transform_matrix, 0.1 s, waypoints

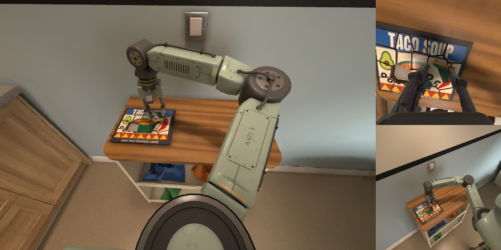R 665 200 917, 0 0 -100, 25 -97 0, 46. Base. Camera 234 9 1341, 66 8 -75, 12 -99 0
matrix: 0.967 0.254 -0.003 0.665 0.254 -0.967 -0.004 0.200 -0.004 0.003 -1.000 0.917; gripper: 0.046
base: 0.000 0.000 0.000

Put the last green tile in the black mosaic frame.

matrix: 1.000 0.021 -0.003 0.629 0.021 -1.000 0.007 0.272 -0.003 -0.007 -1.000 0.916; gripper: 0.042
base: 0.000 0.000 0.001
